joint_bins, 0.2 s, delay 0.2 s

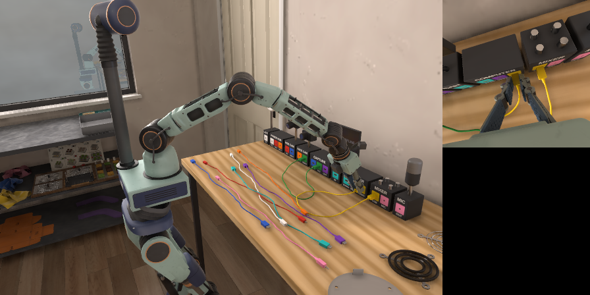R joints 36 57 8 69 20 29 -48, 700 -333 53, 51 -1 -86, -1 -100 0, 18. Torso joints 387. Base. Camera -216 -1141 685, 37 85 -36, 90 -42 -6

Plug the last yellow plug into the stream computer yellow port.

128 128 128 127 128 128 128 52 128 128 128 128
